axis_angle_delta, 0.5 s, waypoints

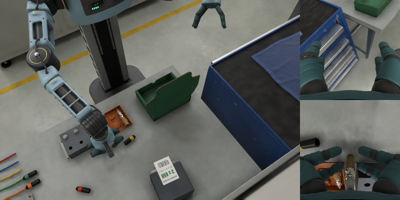R 616 -274 13, -1 1 -100, 0 -100 -1, 27, tips 19 -21 109, 19 21 109, -19 21 109, -19 -21 109. L 388 382 140, 63 -49 -60, -72 -65 -23, 112, tips 19 66 131, 19 -66 131, -19 -66 131, -19 66 131. Base. Camera 1015 -265 935, -46 23 -86, 51 86 -5

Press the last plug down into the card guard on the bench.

right position: 0.1 -0.1 1.0; rotation: -0.35 -0.93 -0.06 0.7; gripper: 2.7; thumb: 0.0 0.0 0.0; index: 0.0 0.0 0.0; middle: 0.0 0.0 0.0; ring: 0.0 -0.1 0.0
left position: 0.3 -0.2 0.0; rotation: 0.72 0.64 0.25 0.2
base: 0.0 0.0 0.0
